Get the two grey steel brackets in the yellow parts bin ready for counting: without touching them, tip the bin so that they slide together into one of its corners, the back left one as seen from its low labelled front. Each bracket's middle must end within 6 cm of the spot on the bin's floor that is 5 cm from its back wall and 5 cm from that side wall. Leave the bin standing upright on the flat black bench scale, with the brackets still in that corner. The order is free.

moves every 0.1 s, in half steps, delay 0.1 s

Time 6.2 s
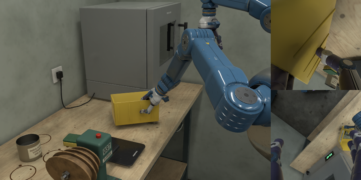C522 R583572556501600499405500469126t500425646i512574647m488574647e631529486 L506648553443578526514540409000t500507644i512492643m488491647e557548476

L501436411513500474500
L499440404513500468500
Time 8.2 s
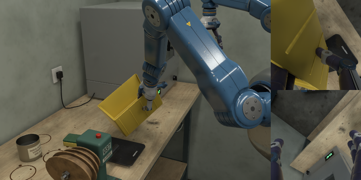C522 R583572556501600499405500469126t500425646i512574647m488574647e631529486 L507625509481589541532545417000t500507644i512488644m488495645e523514422

L493532475490496531500
L491534475490496534500
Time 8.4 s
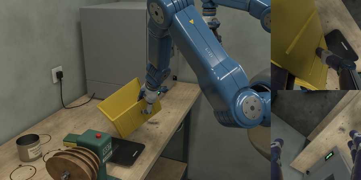C522 R583572555501600499405501469126t500425646i512574647m488574647e631529486 L506628508473589538528545415000t500507644i512489644m488495645e526513427

L491534475490498537500
L492534476490498537500m500525483
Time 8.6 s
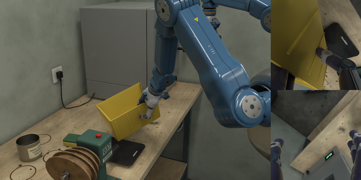C522 R583572555501600499405500469126t500425646i512574647m488574647e631529486 L504633506462586533524544413000t500507644i512489644m488495646e532513434

L492534476490496537500
L492532476491496533500i500507497m500527482
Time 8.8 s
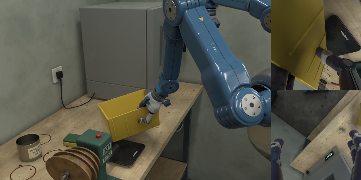C522 R583572556501600499405500469126t500425646i512574647m488574647e631529486 L503637504451582529519542411000t500507644i512491644m488493646e538515443

L491528478491498530500
L491522478495498523500i500505498m500530480
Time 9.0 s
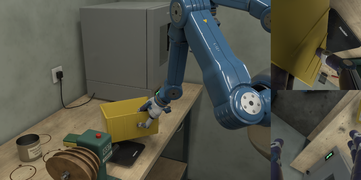C522 R583572556501600499405500469126t500425646i512574647m488574647e631529486 L502641502442577525515540410000t500507644i512491644m488492646e544518451

L488520475
L489512476502498507500
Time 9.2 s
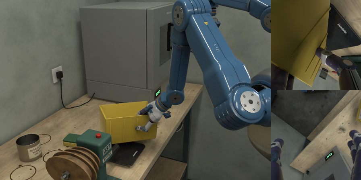C522 R583572556501600499405500469126t500425646i512574647m488574647e631529486 L500644500437574523513539409000t500507644i512491644m488492646e544523456

L494502483
hold
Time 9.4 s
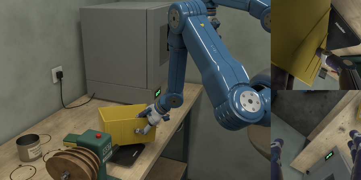C522 R582572555501600499405501469126t500425646i512574647m488574647e631529486 L499646498437574523513539409000t500507644i512491644m488492646e543524456

hold
hold
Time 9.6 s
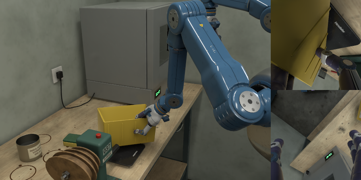C522 R583572555501600499405500469126t500425646i512574647m488574647e631529486 L499646498437574523513539409000t500507644i512491644m488492646e543524456

Lt500473483i500504499m500531479
hold
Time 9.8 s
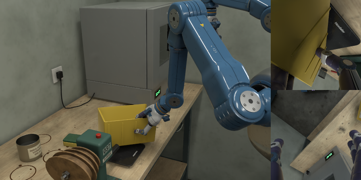C522 R583572556501600499405500469126t500425646i512574647m488574647e631529486 L499645498436574523513539409000t500507644i512491644m488492646e543524456

L501494493
hold
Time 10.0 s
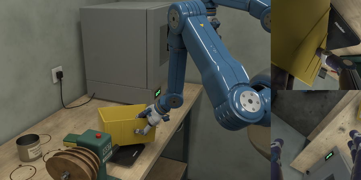C522 R583572555501600499405500469126t500425646i512574647m488574647e631529486 L499645498437574523513539409000t500507644i512491644m488492646e543524456

hold
L495500482504504501500
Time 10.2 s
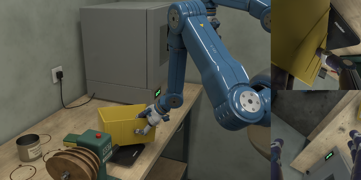C522 R583572555501600499405500469126t500425646i512574647m488574647e631529486 L499645498437574523513539409000t500507644i512491644m488492646e543524456

L486508471507506498500
L477514460508508497500
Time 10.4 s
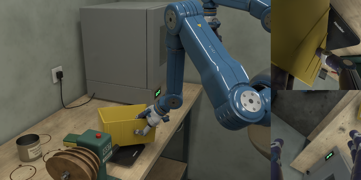C522 R583572556501600499405500469126t500425646i512574647m488574647e631529486 L498647496439575526512541409000t500507644i512491644m488492646e535525453

R513512474 L477516457507510496500
L483514462506508497500
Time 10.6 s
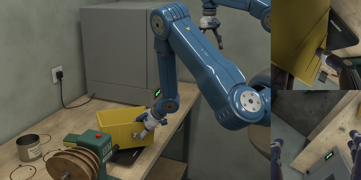C522 R583572556501600499405500469126t500425646i512574647m488574647e631529486 L496649493441576529510542410000t500507644i512491644m488492646e529526449

L489510476504504501500
L498510487i500504499m500532478
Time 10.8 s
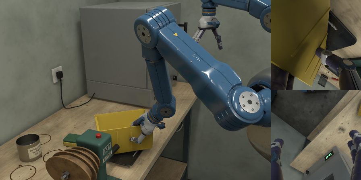C522 R582572555501600499405501469126t500425646i512574647m488574647e631529486 L494651490444577531509543410000t500507644i512491644m488492646e518529442

L501510493
hold
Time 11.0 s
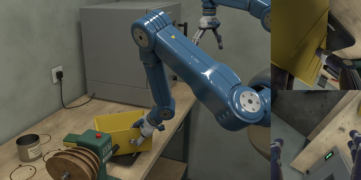C522 R583572555501600499405500469126t500425646i512574647m488574647e631529486 L494653490444577531508543410000t500507644i512491644m488492646e515531441

L500498492503500503500
hold
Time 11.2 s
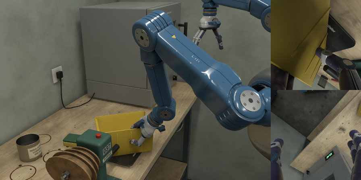C522 R583572556501600499405500469126t500425646i512574647m488574647e631529486 L495653490444577532508543410000t500507644i512491644m488492646e515532441

hold
L497500494500500500500t500480488i500503499m500525485
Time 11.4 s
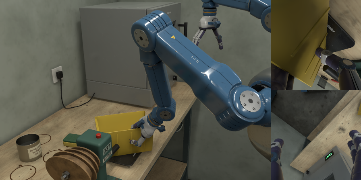C522 R583572555501600499405500469126t500425646i512574647m488574647e631529486 L494653490444577532508543410000t500506644i512491644m488492646e515532441

L497498494t500493497i500501500m500509496
L497496494t500501500i500499500m500499500
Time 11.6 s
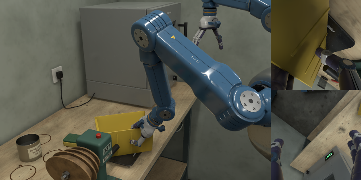C522 R583572555501600499405500469126t500425646i512574647m488574647e631529486 L494653490445577531508543410000t500507644i512490644m488492646e515532441

Lt500503500i500497500m500497500
L498494493t500504500i500495500m500496500
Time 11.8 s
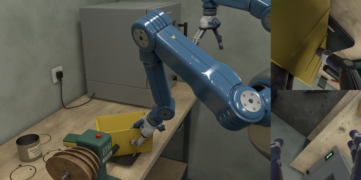C522 R583572555501600499405500469126t500425646i512574647m488574647e631529486 L494653490445577531508543410002t500509645i512489644m488490647e515531441

L497492492t500519500i500480501m500481499
L497484492t500527500i500474501m500478499
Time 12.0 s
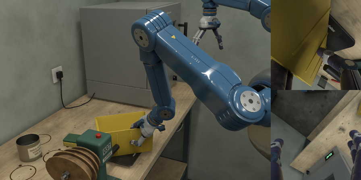C522 R583572555501600499405500469126t500425646i512574647m488574647e631529486 L494652490444577532508543410007t500511644i512486644m488488647e515531441

L498474493t500519501i500483502m500483500
L498462493i500495501
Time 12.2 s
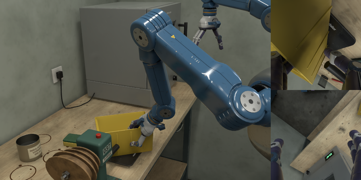C522 R583572555501600499405500469126t500425646i512574647m488574647e631529486 L494650490444577532508543410041t500529645i512470646m488473646e514531439

L497446492i500501501
L495430490
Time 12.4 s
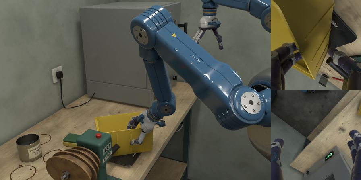C522 R583572555501600499405500469126t500425646i512574647m488574647e631529486 L495644490444577532508543410048t500533646i512468646m488468647e514526432

L495420490
L490412493
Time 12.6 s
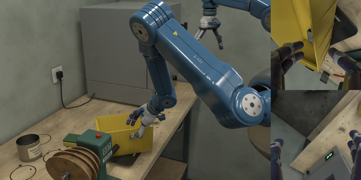C522 R583572555501600499405500469126t500425646i512574647m488574647e631529486 L494638490445577532508544410048t500533646i512468647m488468647e514524429

L486414495
L482422499
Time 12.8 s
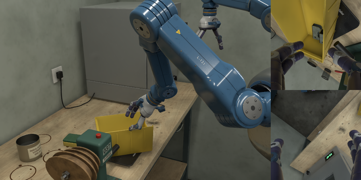C522 R583572555501600499405500469126t500425646i512574647m488574647e631529486 L493626490445577532508544410048t500533646i512468647m488468647e515519416

L479432499
L482446499
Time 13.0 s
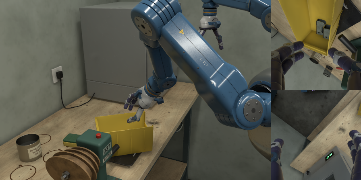C522 R583572555501600499405500469126t500425646i512574647m488574647e631529486 L492620491445577532508544410048t500533646i512468647m488468647e516517413

L484460496
L490476493
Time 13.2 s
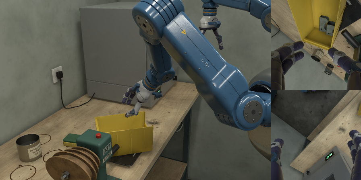C522 R583572555501600499405500469126t500425646i512574647m488574647e631529486 L490614492444577532508543410048t500533646i512468647m488468647e517516407

hold
hold
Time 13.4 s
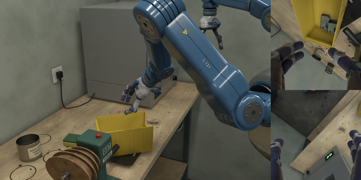C522 R583572555501600499405500469126t500425646i512574647m488574647e631529486 L490613492444577532508543410048t500533646i512468647m488468647e517516406

hold
hold
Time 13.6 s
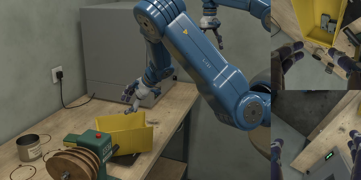C522 R583572555501600499405500469126t500425646i512574647m488574647e631529486 L490613492444576532508543410048t500533646i512468647m488468647e517515407

hold
L495502490
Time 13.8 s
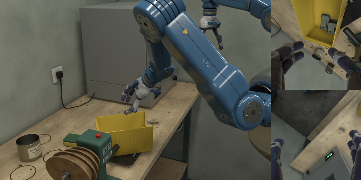C522 R583572555501600499405500469126t500425646i512574647m488574647e631529486 L490613492444576532508543410048t500533646i512468647m488468647e517515407

hold
hold
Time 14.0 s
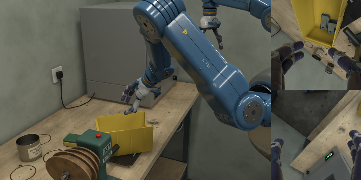C522 R583572555501600499405500469126t500425646i512574647m488574647e631529486 L490614492444577532508543410048t500533646i512468647m488468647e517516407

hold
hold
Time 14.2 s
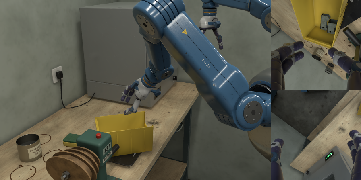C522 R583572555501600499405500469126t500425646i512574647m488574647e631529486 L490614492444577532508543410048t500533646i512468647m488468647e517516407

hold
hold
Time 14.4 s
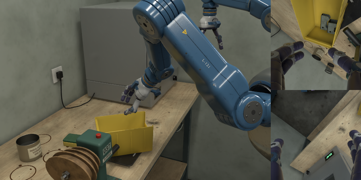C522 R583572555501600499405500469126t500425646i512574647m488574647e631529486 L490614492444576532508543410048t500533646i512468647m488468647e517516407

hold
hold
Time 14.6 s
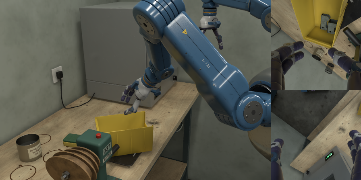C522 R583572555501600499405500469126t500425646i512574647m488574647e631529486 L490614492444576532508543410048t500533646i512468647m488468647e517516407

hold
hold
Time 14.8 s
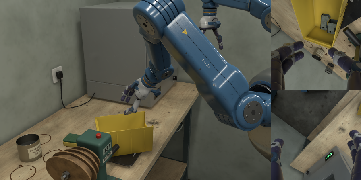C522 R583572555501600499405500469126t500425646i512574647m488574647e631529486 L490614492444576532508543410048t500533646i512468647m488468647e517516407

hold
hold
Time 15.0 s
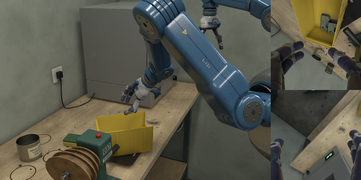C522 R583572555501600499405500469126t500425646i512574647m488574647e631529486 L490614492444576532508543410048t500533646i512468647m488468647e517516407

hold
hold
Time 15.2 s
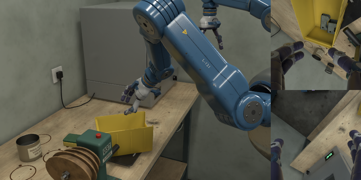C522 R583572555501600499405500469126t500425646i512574647m488574647e631529486 L490614492444576532508543410048t500533646i512468647m488468647e517516407

hold
hold
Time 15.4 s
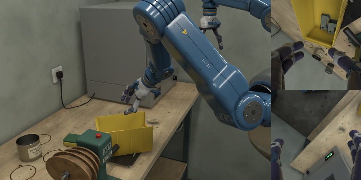C522 R583572555501600499405500469126t500425646i512574647m488574647e631529486 L490614492444576532508543410048t500533646i512468647m488468647e517516407

done
